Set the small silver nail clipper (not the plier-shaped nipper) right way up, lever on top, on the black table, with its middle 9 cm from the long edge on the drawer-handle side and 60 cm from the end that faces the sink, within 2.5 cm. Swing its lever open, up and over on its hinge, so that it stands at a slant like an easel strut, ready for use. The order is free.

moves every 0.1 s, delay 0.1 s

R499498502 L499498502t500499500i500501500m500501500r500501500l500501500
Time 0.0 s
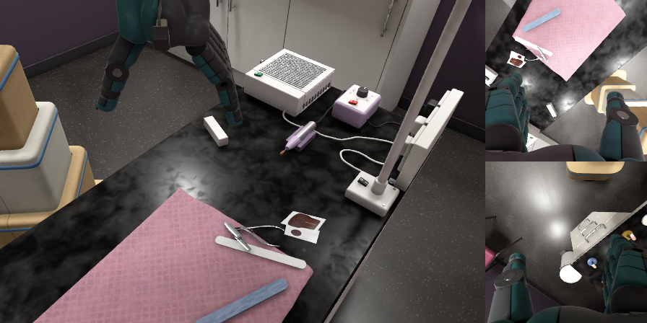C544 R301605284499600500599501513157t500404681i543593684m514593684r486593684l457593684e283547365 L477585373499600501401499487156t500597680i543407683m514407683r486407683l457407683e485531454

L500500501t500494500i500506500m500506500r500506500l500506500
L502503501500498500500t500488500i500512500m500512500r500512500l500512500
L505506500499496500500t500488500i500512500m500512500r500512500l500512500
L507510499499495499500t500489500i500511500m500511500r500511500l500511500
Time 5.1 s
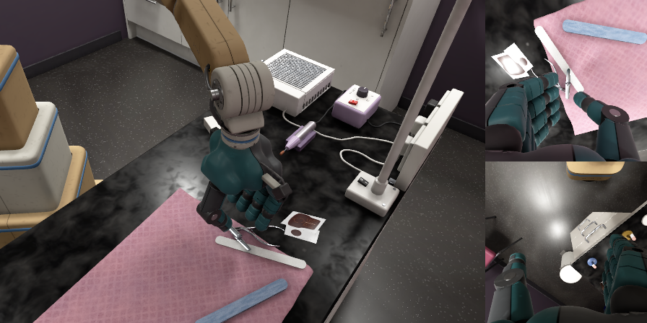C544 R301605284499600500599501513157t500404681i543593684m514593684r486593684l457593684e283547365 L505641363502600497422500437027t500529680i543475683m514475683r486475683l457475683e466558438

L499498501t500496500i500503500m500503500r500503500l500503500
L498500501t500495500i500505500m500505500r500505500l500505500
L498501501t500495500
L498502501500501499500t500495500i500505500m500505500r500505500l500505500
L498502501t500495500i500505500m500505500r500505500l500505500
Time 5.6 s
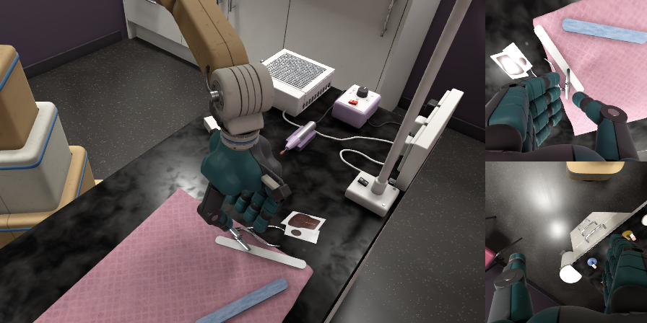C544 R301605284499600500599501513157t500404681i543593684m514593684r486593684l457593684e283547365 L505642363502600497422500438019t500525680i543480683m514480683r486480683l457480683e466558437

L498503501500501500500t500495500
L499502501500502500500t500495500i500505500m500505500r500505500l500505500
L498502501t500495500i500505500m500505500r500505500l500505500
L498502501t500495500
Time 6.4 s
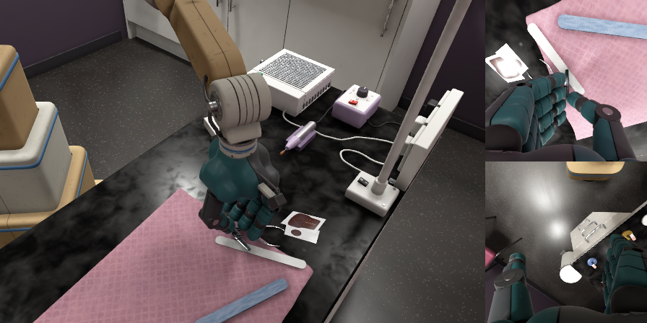C544 R301605284499600500599501513157t500404681i543593684m514593684r486593684l457593684e283547365 L504646362502600498420500440000t500515680i543490683m514490683r486490683l457490683e464560436

L499498501t500499500i500501500m500501500r500501500l500501500
Lt500496498i500502499m500502499r500502499l500502499
Lt500493497i500503499m500503499r500503499l500503499
Lt500492497i500504499m500504499r500504499l500504499
Lt500495498i500502499m500502499r500502499l500502499
L499499501t500499500i500500501m500500501r500500501l500500501
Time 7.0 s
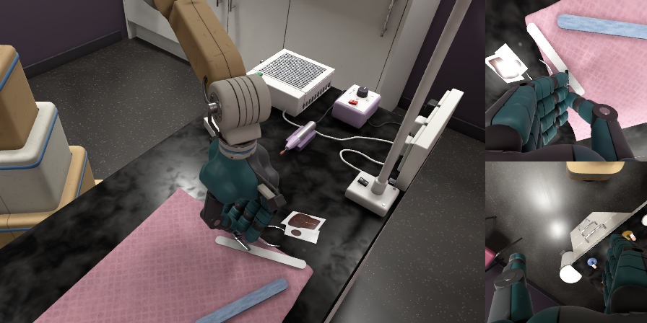C544 R301605284499600500599501513157t500404681i543593684m514593684r486593684l457593684e283547365 L504647362502600498420500440000t500511679i543493683m514493683r486493683l457493683e464560436

Li500501500m500501500r500501500l500501500
Li500501500m500501500r500501500l500501500
L499498501
L499499502
L498499502
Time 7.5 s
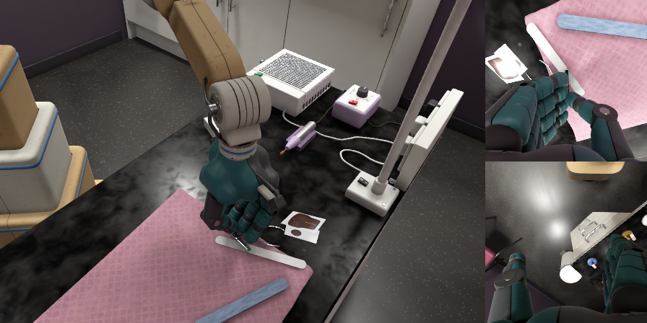C544 R301605284499600500599501513157t500404681i543593684m514593684r486593684l457593684e283547365 L504647362502600498420500440000t500511680i543493684m514493684r486493684l457493684e464560435

L498499501
hold
L499499501
hold
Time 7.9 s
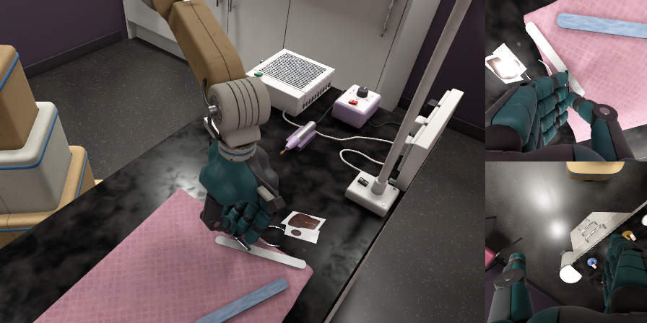C544 R301605284499600500599501513157t500404681i543593684m514593684r486593684l457593684e283547365 L504648362502600498420500440000t500511680i543493684m514493684r486493684l457493684e464560435

hold
L499498501
L499499502
hold
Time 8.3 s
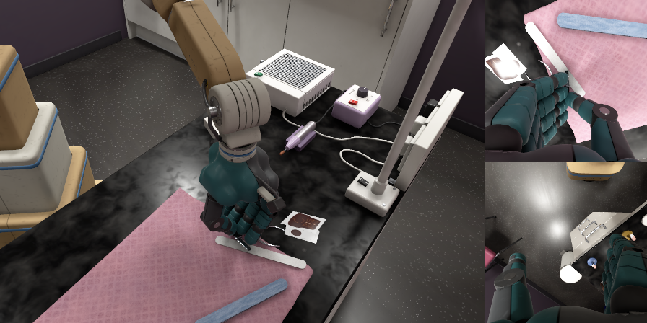C544 R301605284499600500599501513157t500404681i543593684m514593684r486593684l457593684e283547365 L504648362502600498420500440000t500511680i543493684m514493684r486493684l457493684e463560435

hold
L499499501
hold
L498499501
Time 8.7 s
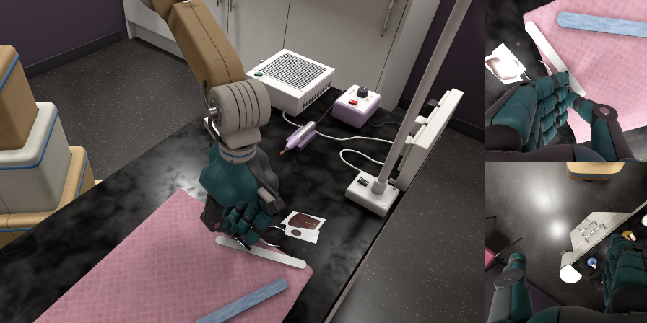C544 R301605284499600500599501513157t500404681i543593684m514593684r486593684l457593684e283547365 L504649362502600498420500440000t500511680i543493684m514493684r486493684l457493684e463560435

hold
L499499502
hold
L499499501
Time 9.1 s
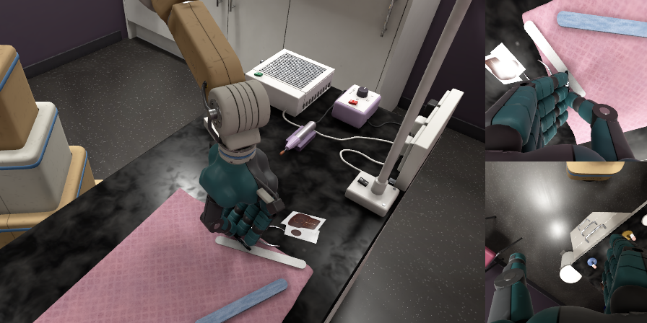C544 R301605284499600500599501513157t500404681i543593684m514593684r486593684l457593684e283547365 L504649363502600498420500440000t500511680i543493684m514493684r486493684l457493684e463560435

Lt500496498i500502499m500502499r500502499l500502499
L499499501t500493497i500503499m500503499r500503499l500503499
L498497501
L498497501t500493497i500503499m500503499r500503499l500503499
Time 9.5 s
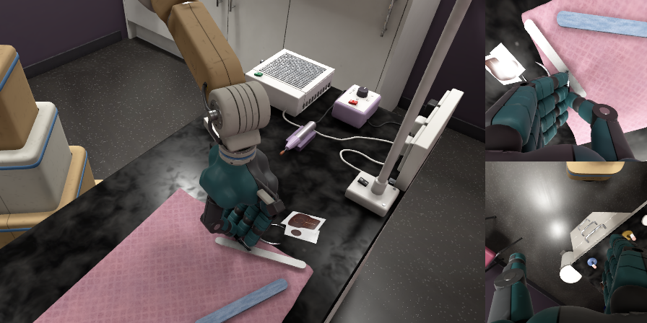C544 R301605284499600500599501513157t500404681i543593684m514593684r486593684l457593684e283547365 L504650362502600498420500440000t500511679i543494683m514494683r486494683l457494683e463560434

hold
Lt500494498i500502499m500502499r500502499l500502499
hold
hold
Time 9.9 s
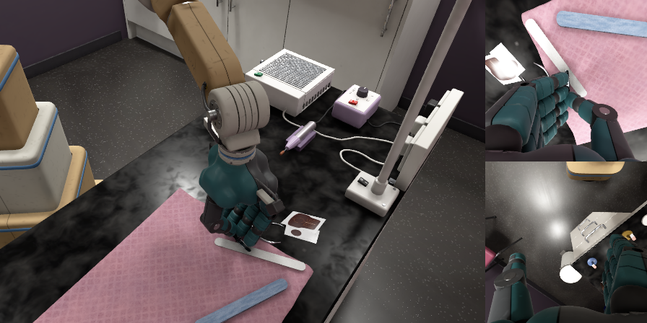C544 R301605284499600500599501513157t500404681i543593684m514593684r486593684l457593684e283547365 L504650362502600498420500440000t500510680i543494683m514494683r486494683l457494683e463560434

L495498504499501500500
L491498506t500495498
L487498507
L484498507
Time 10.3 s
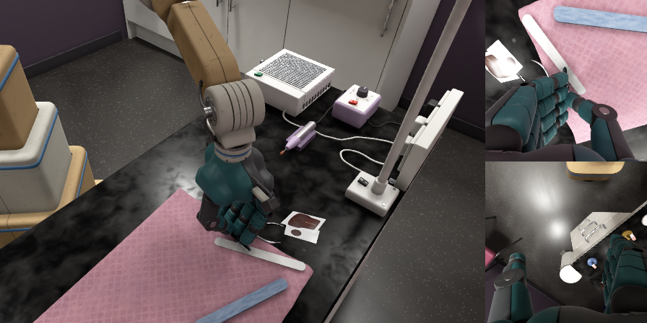C544 R301605284499600501599501513157t500404681i543593684m514593684r486593684l457593684e283547365 L501650364502600497419500441000t500510680i543494683m514494683r486494683l457494683e463562438

L483498509
L482498511
R499498502 L478498515
L474499519
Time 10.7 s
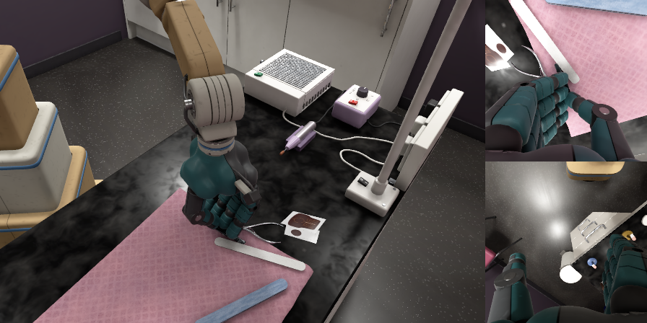C544 R301605284499600501599501513157t500404681i543593684m514593684r486593684l457593684e283547365 L494649367502600497419500441000t500510680i543494683m514494683r486494683l457494683e462564444

L473499521t500499500i500501500m500501500r500501500l500501500
L473499521
L473499521t500496498i500501499m500501499r500501499l500501499
L474499521
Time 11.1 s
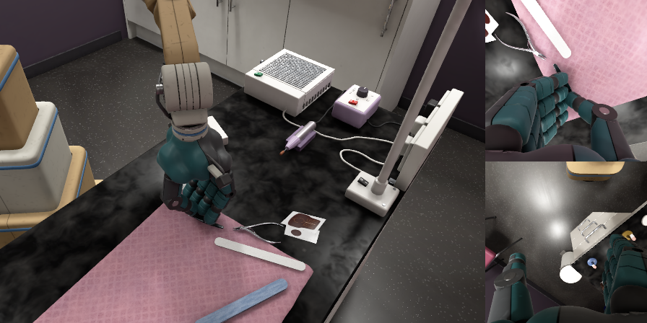C544 R301605284499600501599501513157t500404681i543593684m514593684r486593684l457593684e283547365 L482649377503600496419500441000t500511680i543493684m514493684r486493684l457493684e459568458

L473499521t500492496i500504498m500504498r500504498l500504498
L473499520
L477499518
L482499515i500503499m500503499r500503499l500503499
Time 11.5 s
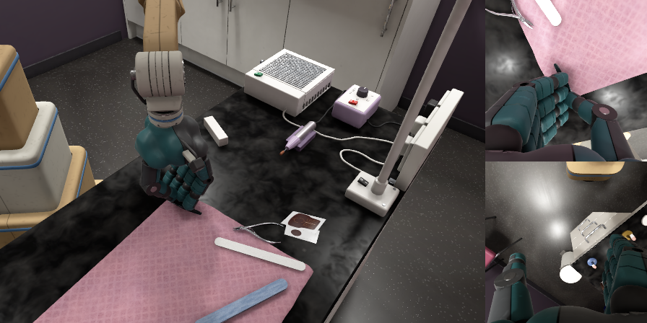C544 R301605284499600501599501513157t500404681i543593684m514593684r486593684l457593684e284547365 L471650385503600496419500441000t500510679i543494683m514494683r486494683l457494683e454571468

L489499509
Lt500493497
hold
hold
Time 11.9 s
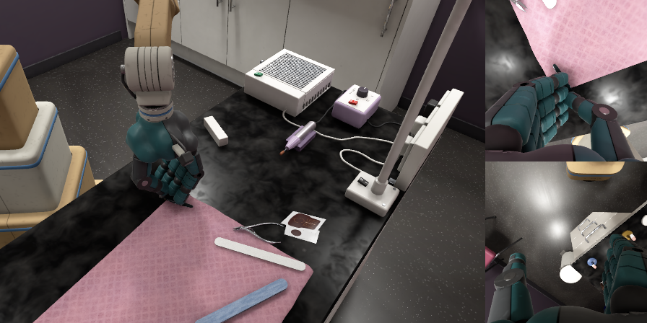C544 R301605284499600500599501513157t500404681i543593684m514593684r486593684l457593684e284547365 L468650386502600497419500441000t500510679i543494683m514494683r486494683l457494683e453571470

hold
hold
L499493501
L499489501500499500500
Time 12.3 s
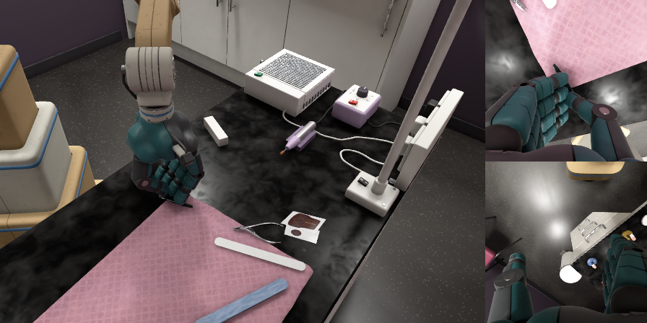C544 R301605284499600500599501513157t500404681i543593684m514593684r486593684l457593684e284547365 L468649386502600497419500441000t500510679i543494683m514494683r486494683l457494683e454571470

L500489500500496500500
L501491498500492500500t500494498i500502499m500502499r500502499l500502499
L501493497500489500500t500500499i500496500m500497500r500497500l500496500
L501495497501488501500t500512501i500486501m500491500r500491500l500486501
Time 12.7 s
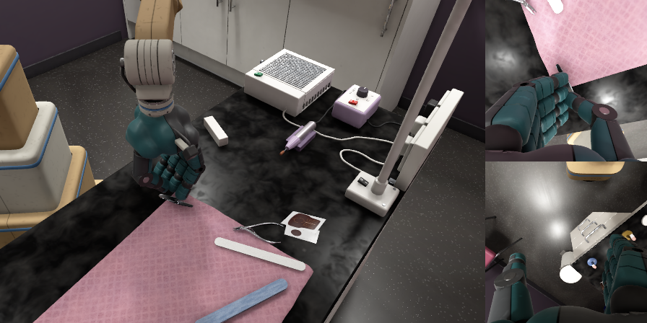C544 R301605284499600500599501513157t500404681i543593684m514593684r486593684l457593684e284547365 L469646386502600497426500433000t500510679i543493683m514493683r486493683l457493683e455570470

L501495497501487501500t500521501i500481500m500484500r500484500l500481500
L502494496500487501500i500481500m500484500r500484500l500481500
L502495497500487500500i500487500m500487500r500487500l500487500
L502495497500486500500
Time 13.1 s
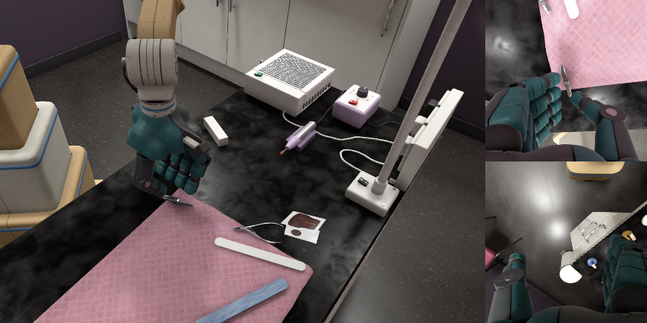C544 R301605284499600500599501513157t500404681i543593684m514593684r486593684l457593684e284547365 L470644384501600498441500420026t500527680i543475683m514475683r486475683l457475683e457569467

L501495497501486501500
L502495496501487501500
L501495496500488500500
L501495498500488500500t500501500
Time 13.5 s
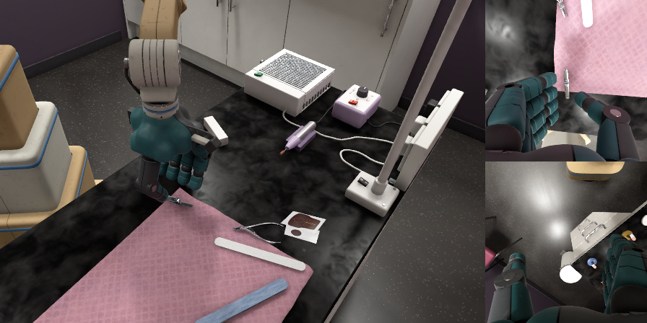C544 R301605284499600500599501513157t500404681i543593684m514593684r486593684l457593684e284547365 L471643382501600500456500410033t500530680i543472683m514472683r486472683l457472683e457569465

hold
L500498500500498500500
hold
hold
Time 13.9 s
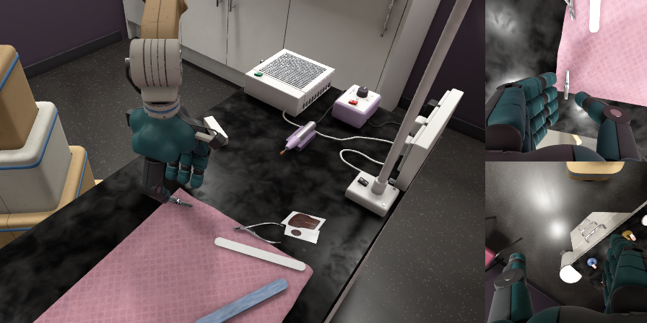C544 R301605284499600500599501513157t500404681i543593684m514593684r486593684l457593684e284547365 L471643382500600500464500407033t500531680i543472683m514472683r486472683l457472683e458568464

L499498501500495500500t500503500i500497500m500497500r500497500l500497500
L500499501500488500500t500508500i500492500m500492500r500492500l500492500
L501500501500484500500t500514500i500487500m500487500r500487500l500487500
L501500501500482500500i500488500m500488500r500488500l500488500
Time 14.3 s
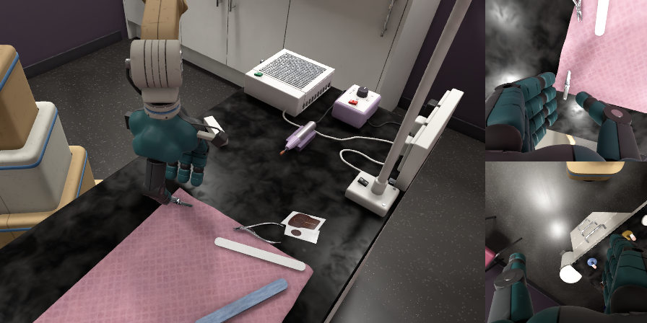C544 R301605284499600500599501513157t500404681i543593684m514593684r486593684l457593684e284547365 L472643382500600500478500402045t500536681i543465684m514465684r486465684l457465684e458568463

L500500501499481500500
L500500501499481500500
L500500502500481500500t500503500
L501500501500482500500
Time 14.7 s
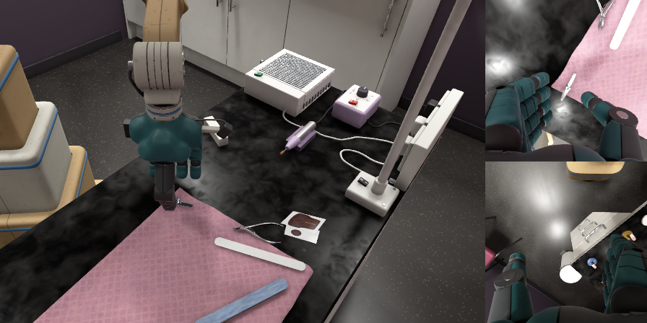C544 R301605284499600500599501513157t500404681i543593684m514593684r486593684l457593684e284547365 L472644382500600500507500400061t500544680i543458684m514458684r486458684l457458684e458568464

L501500501500482500500
L501500501500481500500
L500500502500481500500
L500500502500481500500
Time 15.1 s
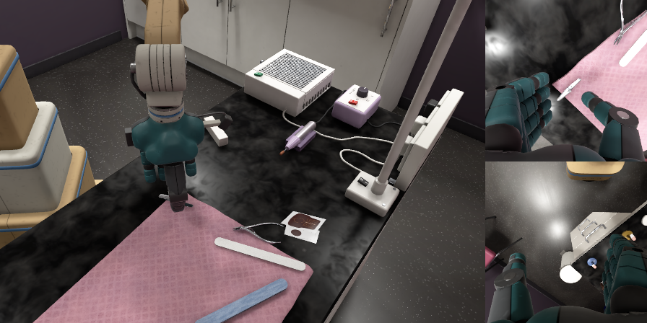C544 R301605284499600500599501513157t500404681i543593684m514593684r486593684l457593684e284547365 L473645382500600500535500406061t500545680i543458684m514458684r486458684l457458684e458568463

L501500501500481500500
L501500501500482500500
L501500501500482499500
L500500501500481499500
